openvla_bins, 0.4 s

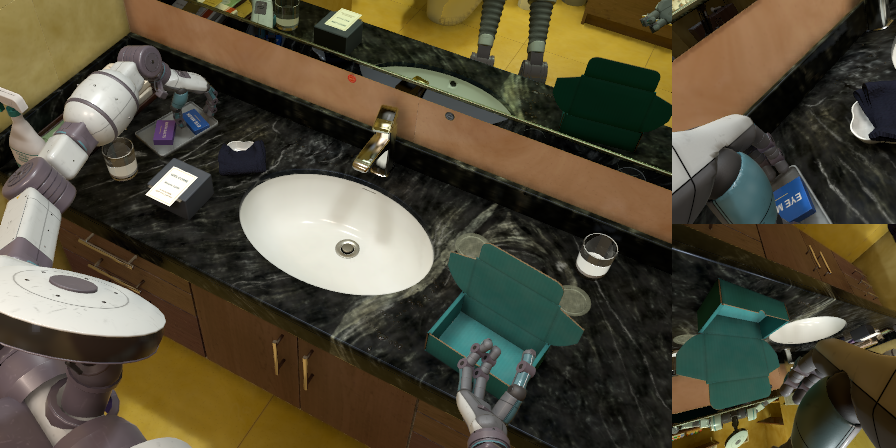R 299 231 1285, 50 -80 33, -52 3 85, 67, tips 21 14 153, 30 101 155, 6 102 154. L -389 -299 2050, -2 65 76, -80 45 -41, 64, tips 22 -16 153, 30 -100 154, 6 -100 155. Base. Camera 2242, 2 -65 -76

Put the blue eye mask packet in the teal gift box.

128 128 128 128 128 128 142 128 128 128 128 128 128 128 128 128 125 136 135 125 124 132 116 128 124 128 128 130 128 128 130 128 128 128 128
